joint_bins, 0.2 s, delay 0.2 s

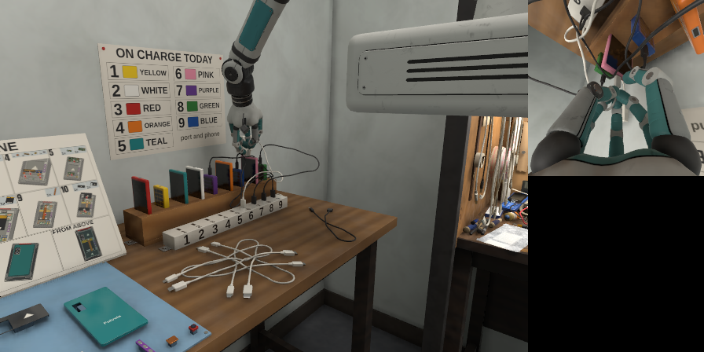R joints 12 59 74 -36 33 26, 746 -232 194, 23 -38 -90, 95 -12 29, 0, tips 0 -4 143, 29 -10 147, 4 6 143, -6 11 147, -10 0 147. Torso joints 851. Base. Camera -31 560 354, 65 -72 -23, -74 -67 -1

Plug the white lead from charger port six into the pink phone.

129 128 130 129 124 125 0 128 128 128 128 128 128 128 128 128 128 128 128 128 128 128 128 128 128 128
